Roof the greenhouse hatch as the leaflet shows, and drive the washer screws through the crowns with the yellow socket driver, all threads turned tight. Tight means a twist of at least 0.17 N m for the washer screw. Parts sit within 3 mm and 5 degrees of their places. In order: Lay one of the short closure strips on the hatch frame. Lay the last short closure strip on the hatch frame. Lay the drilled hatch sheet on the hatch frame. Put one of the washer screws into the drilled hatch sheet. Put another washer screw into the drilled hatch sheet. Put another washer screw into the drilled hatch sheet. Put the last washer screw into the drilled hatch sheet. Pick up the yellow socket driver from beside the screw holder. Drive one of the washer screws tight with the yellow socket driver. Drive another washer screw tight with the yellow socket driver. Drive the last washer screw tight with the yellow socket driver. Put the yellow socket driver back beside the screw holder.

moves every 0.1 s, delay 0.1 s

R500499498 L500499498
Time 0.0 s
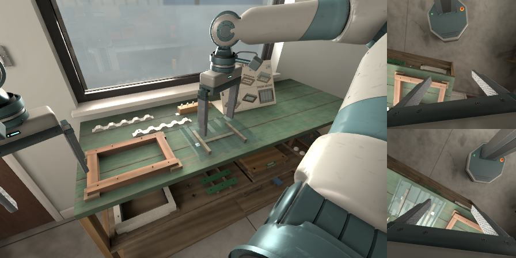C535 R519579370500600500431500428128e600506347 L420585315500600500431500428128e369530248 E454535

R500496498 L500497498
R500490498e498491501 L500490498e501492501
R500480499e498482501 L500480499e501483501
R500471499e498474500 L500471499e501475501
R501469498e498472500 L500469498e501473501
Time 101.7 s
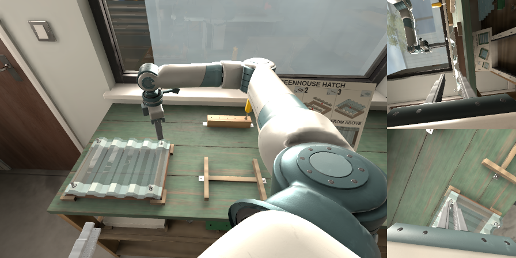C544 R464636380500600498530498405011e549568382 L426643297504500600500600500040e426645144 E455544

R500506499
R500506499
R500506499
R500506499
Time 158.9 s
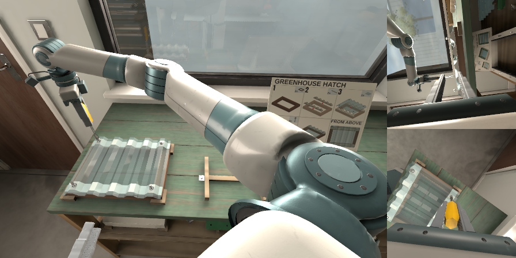C544 R396618383500600500454500589028e480561365 L426642297504499600500600501040e427645144 E455544

R500498500500430500500e498495498
R500499500500430500500
R501498500500430500500
R501499499500429500500e499493499
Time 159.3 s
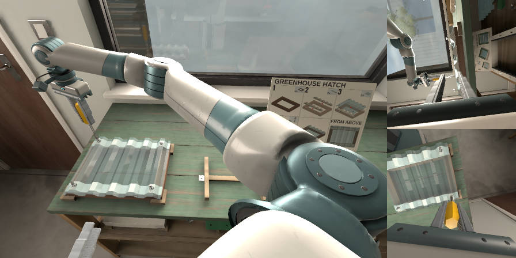C544 R396617383500600500405500530028e479560365 L426643297504499600500600501040e427645144 E455544

R501499499501429500500
R501498499501429500500
R501498499500429500500
R501498499500429500500
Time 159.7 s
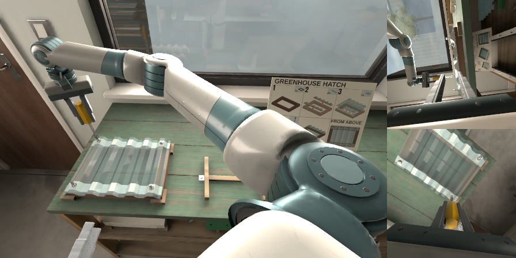C544 R396617383500600500414500449028e479558365 L426642297504499600500600501040e427645144 E455544

R501499499500429500500
R501499499500429500500e498497498
R501499499501429500500 Le498499501
R501499499501430500500
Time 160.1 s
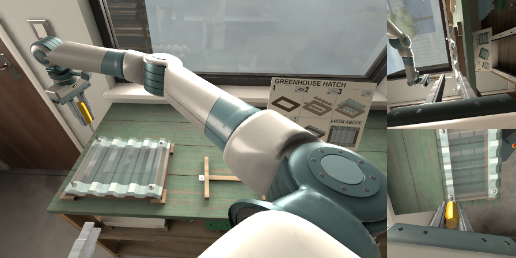C544 R396617383500600500480500402028e479558365 L426642297504499600500600501040e427645144 E455544

R501499499500430500500e499495499
R502498499500429500500 Le499501501
R502498500500429500500
R502498499500429501500
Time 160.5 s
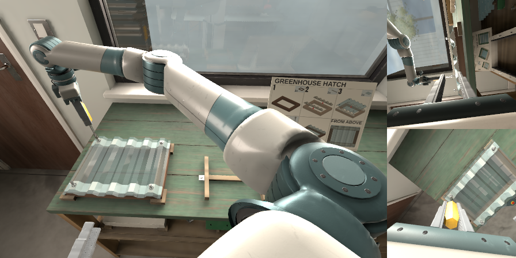C544 R396617383500600500559500419028e479555365 L426642297504500600500600500040e427645144 E455544

R501500499500433500500
R501503499500452500500
R501506499
hold
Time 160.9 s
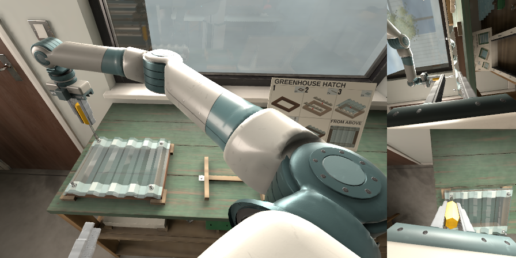C544 R396618383500600500599500483028e479556365 L426643297504499600500600500040e427645144 E455544

R502503499
hold
hold
R501499499500523500500
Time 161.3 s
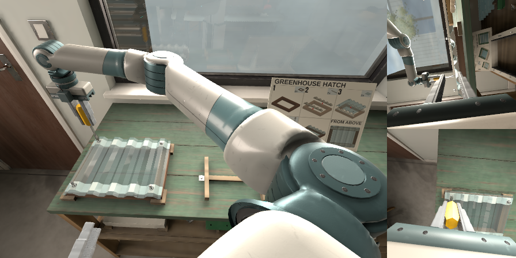C544 R396619383500600500600500490028e480557366 L426642297504499600500600501040e427645144 E455544

R501499499500546500500
R501499499499564500500e495503497
R501499499499569500500
R501499499499570500500
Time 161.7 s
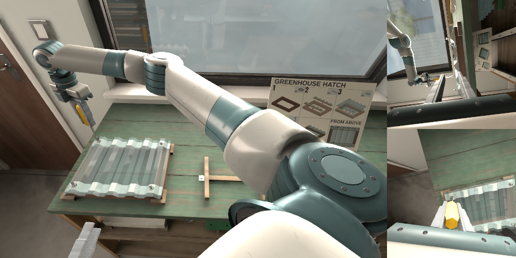C544 R396620383500600501587501451028e480557365 L426642297504499600500600501040e427645144 E455544

R501499499499571500500e496503497
R501499499499571500500 Le499501502
R501499499499571500500e498500498
R502499499499571500500 Le500503502
